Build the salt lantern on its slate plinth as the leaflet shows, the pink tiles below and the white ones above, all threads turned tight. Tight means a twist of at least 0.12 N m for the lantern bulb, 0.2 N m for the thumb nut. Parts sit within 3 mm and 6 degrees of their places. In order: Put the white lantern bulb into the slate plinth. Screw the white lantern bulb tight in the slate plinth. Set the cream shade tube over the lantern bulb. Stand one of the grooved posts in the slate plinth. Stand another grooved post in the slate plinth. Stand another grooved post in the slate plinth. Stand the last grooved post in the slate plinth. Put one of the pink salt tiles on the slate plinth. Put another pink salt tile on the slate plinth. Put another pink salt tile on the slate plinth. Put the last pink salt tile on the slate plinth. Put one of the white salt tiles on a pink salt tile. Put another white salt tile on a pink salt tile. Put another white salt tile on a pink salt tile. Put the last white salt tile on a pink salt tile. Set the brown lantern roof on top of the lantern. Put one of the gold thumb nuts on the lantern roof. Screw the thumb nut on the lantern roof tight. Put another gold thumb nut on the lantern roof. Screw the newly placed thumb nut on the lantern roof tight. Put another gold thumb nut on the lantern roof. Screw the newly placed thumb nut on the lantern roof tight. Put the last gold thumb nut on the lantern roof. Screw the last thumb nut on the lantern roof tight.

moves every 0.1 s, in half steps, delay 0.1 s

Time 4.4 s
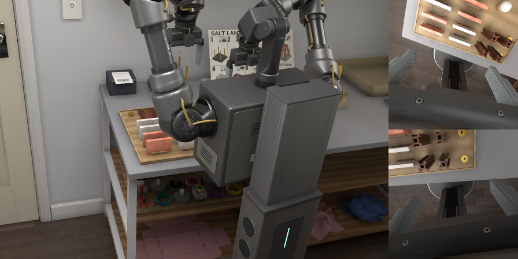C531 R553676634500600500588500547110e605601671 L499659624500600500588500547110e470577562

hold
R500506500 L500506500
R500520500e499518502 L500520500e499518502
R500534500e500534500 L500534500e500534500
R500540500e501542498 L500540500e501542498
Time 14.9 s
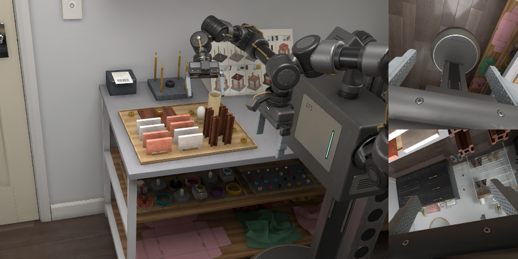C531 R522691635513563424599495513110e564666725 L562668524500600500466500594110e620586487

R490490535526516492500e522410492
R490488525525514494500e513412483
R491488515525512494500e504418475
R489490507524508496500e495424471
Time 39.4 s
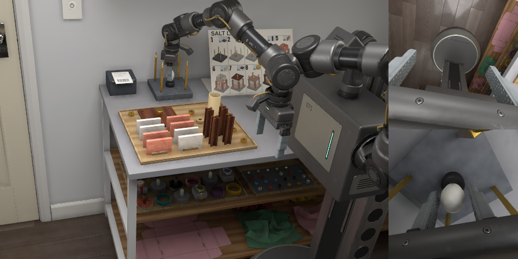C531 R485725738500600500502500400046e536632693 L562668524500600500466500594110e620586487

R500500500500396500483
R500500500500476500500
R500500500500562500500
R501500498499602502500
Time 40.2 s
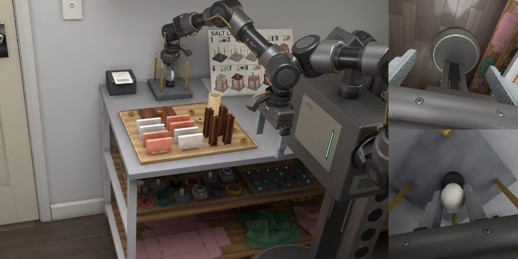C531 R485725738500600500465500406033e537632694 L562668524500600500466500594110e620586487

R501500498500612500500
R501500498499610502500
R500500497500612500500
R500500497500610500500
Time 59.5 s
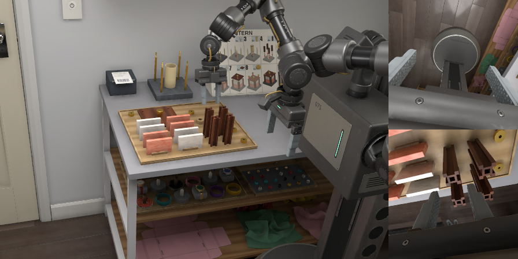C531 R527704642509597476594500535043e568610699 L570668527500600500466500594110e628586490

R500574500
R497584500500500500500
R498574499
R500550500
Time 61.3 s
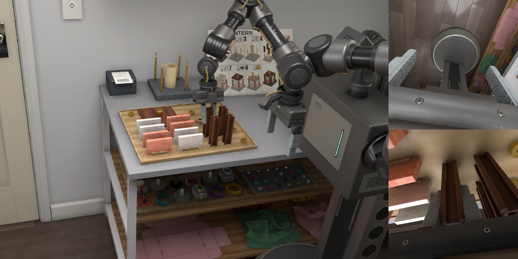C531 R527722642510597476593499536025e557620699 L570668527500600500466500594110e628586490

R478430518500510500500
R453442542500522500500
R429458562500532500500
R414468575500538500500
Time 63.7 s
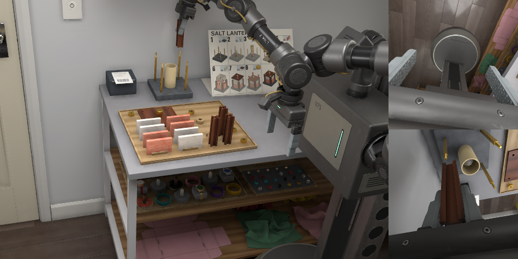C531 R491677754476597490534499406025e550631702 L570668527500600500466500594110e628586490

Re500502503
hold
hold
R503510500501498498500
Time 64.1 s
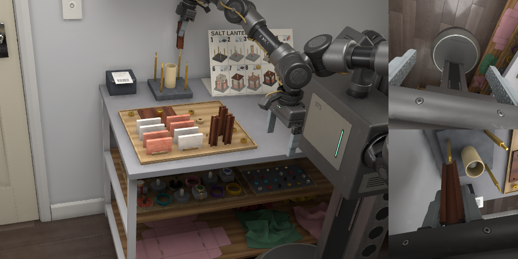C531 R492679755475596491532500405025e551632703 L570668527500600500466500594110e628586490

R504518501
R503520500
R503518500
R501526498
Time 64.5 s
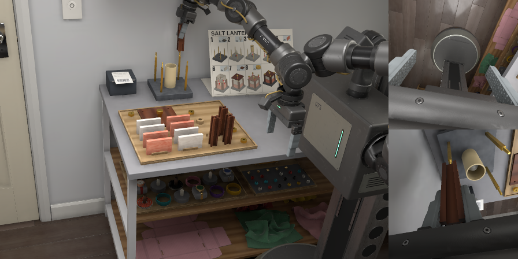C531 R492682755476597492533500406025e551632704 L570668527500600500466500594110e628586490

R500540500
R500562500
R500580500
R500588500
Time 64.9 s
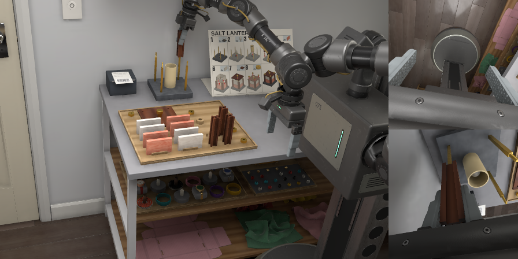C531 R492691755476597492533500406025e554634707 L570668527500600500466500594110e628586490

R500590500
R501584498
R501572498
R501550498
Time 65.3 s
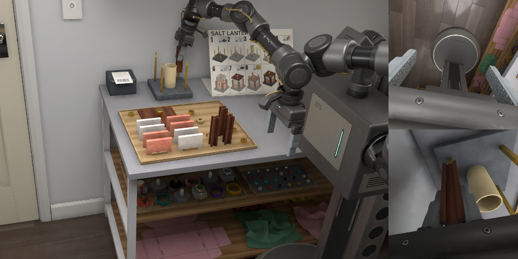C531 R492711755476597492533500406025e557640713 L570668527500600500466500594110e628586490

R500530500
R500514500
R500506500500500500511
hold
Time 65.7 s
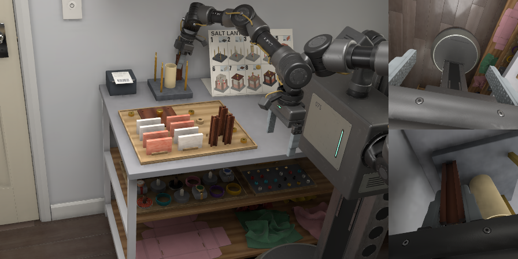C531 R492719755476597492533500406025e558644715 L570668527500600500466500594110e628586490

hold
hold
hold
hold
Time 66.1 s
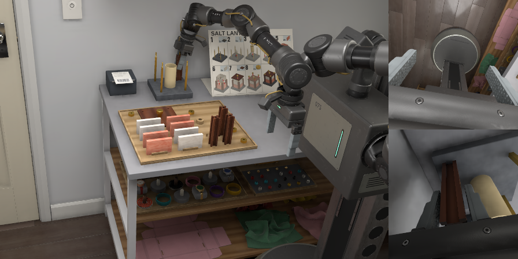C531 R492719755476597492533500406036e558644715 L570668527500600500466500594110e628586490

hold
R501474498
R501444498e489478484
R501408498
R502386494
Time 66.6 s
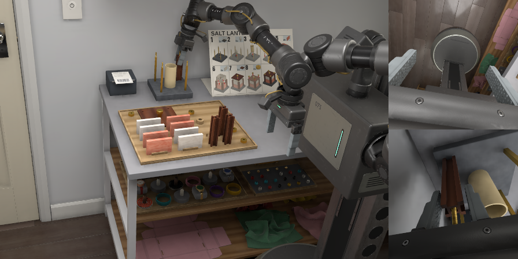C531 R492711755476597492533500406036e558642714 L570668527500600500466500594110e628586490

R510382477501500496500
R520398457502500494500
R535432429503500490500
R549462404504500485500
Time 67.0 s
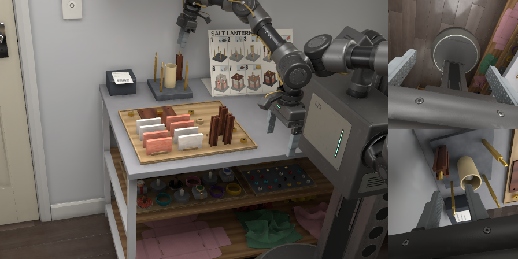C531 R495688749478597493533500406036e557629707 L570668527500600500466500594110e628586490

R557490387505498484500
R560508380506498482508e578450504
R561520378506498482500e562458498
R561520378503498482500
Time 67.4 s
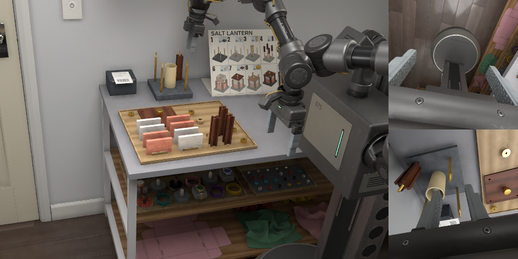C531 R507687725490599497534501406039e573616707 L570668527500600500466500594110e628586490

R560518377503498482500
R561518378505498484500e514478485
R561520378505498484500
R561518375503498482500
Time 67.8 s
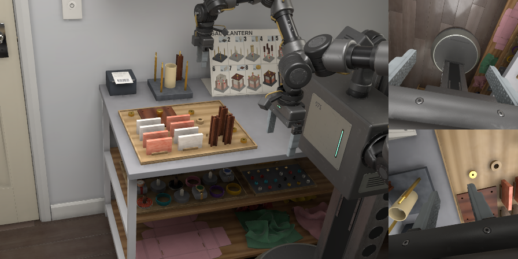C531 R519691700501600501535501406044e580610706 L570668527500600500466500594110e628586490

R561518375503500482500
R560520377506500482500
R560520377505498484500
R560518380503498482500e454494462
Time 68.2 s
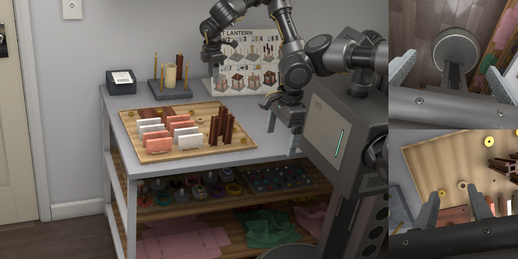C531 R531695674514599506535501406044e576606699 L570668527500600500466500594110e628586490

R554518390502498484500e444510472
R545522409503500487500e445512473
R528530444
R515534471498500496500
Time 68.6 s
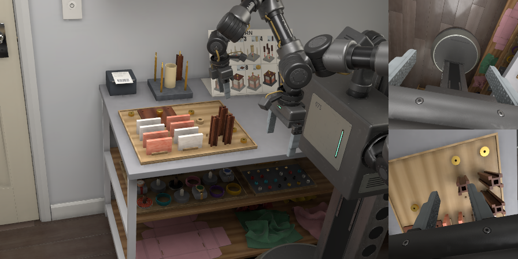C531 R542699653523597510536501407044e566606692 L570668527500600500466500594110e628586490

R507524488
hold
hold
hold
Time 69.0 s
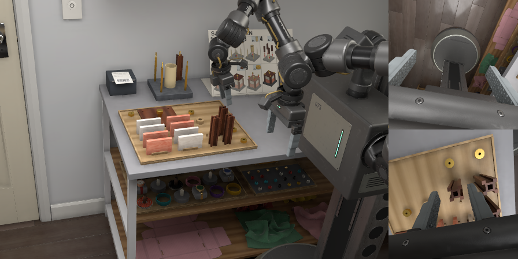C531 R543703650524597509536500407044e562608690 L570668527500600500466500594110e628586490

R500524497
R500550497
R498574499
R500584500
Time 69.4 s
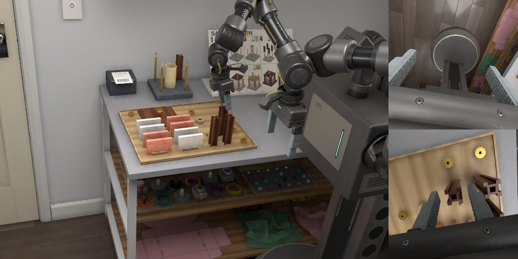C531 R543710650524597509536500407044e558610690 L570668527500600500466500594110e628586490

R502572501
R500548500
R500522500
hold
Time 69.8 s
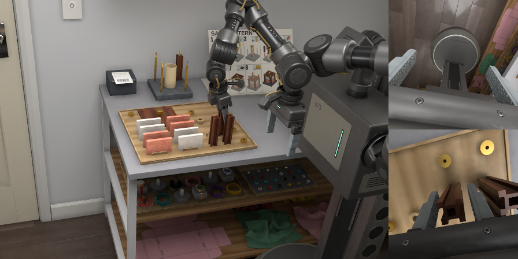C531 R543723650525596509536500407044e549618689 L570668527500600500466500594110e628586490

hold
R500500500500500500472
hold
hold
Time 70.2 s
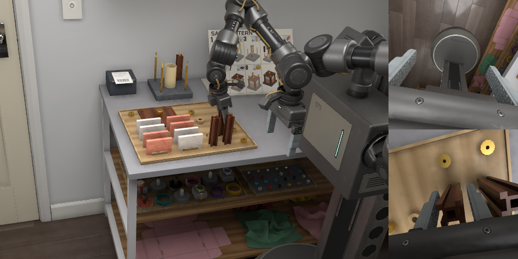C531 R543724650525597509536500407034e548619689 L570668527500600500466500594110e628586490

hold
hold
hold
R500476500
R500452503500502500500
